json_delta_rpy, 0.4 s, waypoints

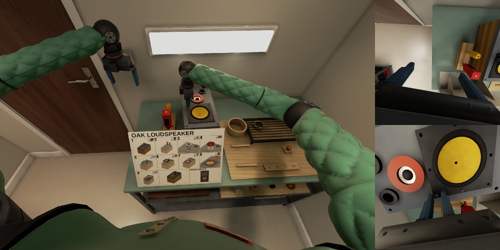R 768 95 196, 0 0 -100, -98 -22 0, 19. L 705 392 355, 0 0 -100, 0 -100 0, 110. Base. Camera 142 16 780, 62 8 -78, 13 -99 0

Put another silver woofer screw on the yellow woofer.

{"right": {"position": {"x": -29.9, "y": -63.4, "z": 19.2}, "rotation": {"roll": 0.0, "pitch": -0.2, "yaw": 0.2}}, "left": {"position": {"x": 0.2, "y": 0.0, "z": -0.1}, "rotation": {"roll": 0.1, "pitch": 0.0, "yaw": 0.0}}}
